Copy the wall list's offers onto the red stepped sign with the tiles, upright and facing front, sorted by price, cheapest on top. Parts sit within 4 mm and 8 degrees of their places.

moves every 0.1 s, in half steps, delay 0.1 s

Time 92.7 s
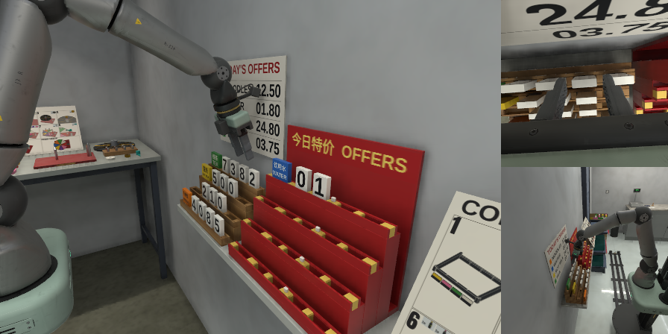C516 R496557451529594518554500416044e410465395

R500548500
R500530500
hold
hold
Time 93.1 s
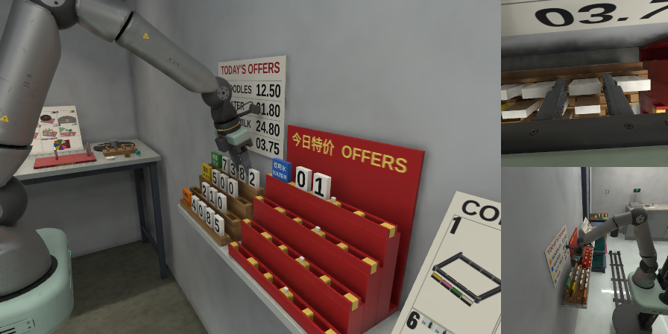C516 R496564451529594518554500416044e412466397

hold
hold
R500500500500502500482
hold
hold
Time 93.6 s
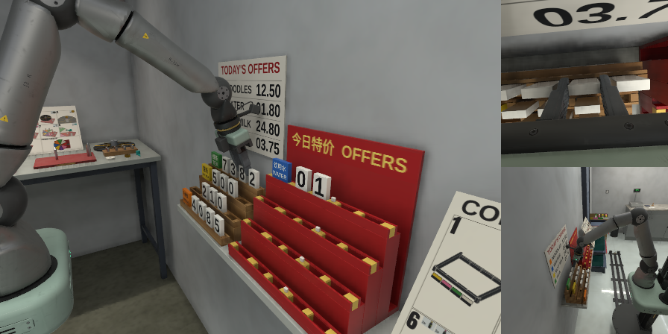C516 R496564451529594518553500415035e412466397

hold
R500486500
R500462500
R501434496
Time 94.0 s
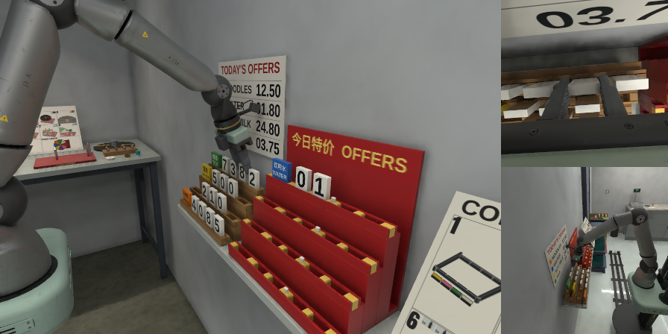C516 R496561451529594518553500415035e412466396

R503414491
R509414472
R516430442
R524450420
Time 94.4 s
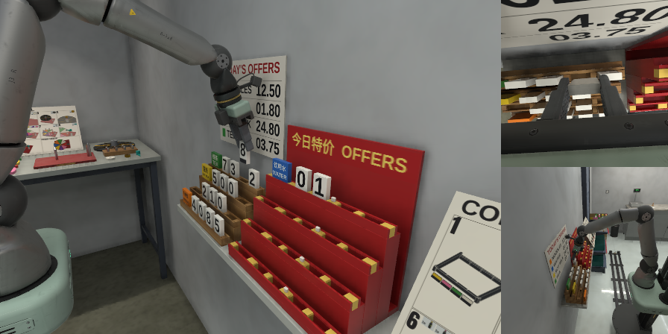C516 R498542444529594518553500415035e405463390

R526466410
R530478405
R531484403
R538486406
